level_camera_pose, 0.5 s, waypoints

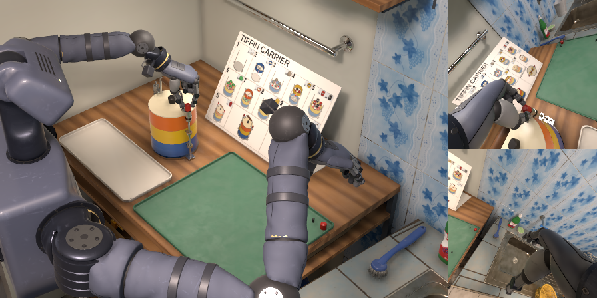R 193 940 1049, 0 100 0, 88 0 47, 96, tips 15 -12 123, 21 106 124, 4 106 125, -13 107 122, -28 104 102. L -114 1130 1608, 6 100 0, -100 6 -4, 6, tips 15 -32 124, 15 -60 126, 6 -45 62, -10 -43 56, -22 -42 51. Base. Camera 1332, -1 63 78, 100 1 0
R548735512500600500588500547096t500500500i500500500m500500500r500500500l500500500 L471782652506600500400506496006t500500500i500500500m500500500r500500500l500500500 B500500500

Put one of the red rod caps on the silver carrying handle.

L471782652506600500400506496014t500505500i499492500m500503504r501504504l501503503
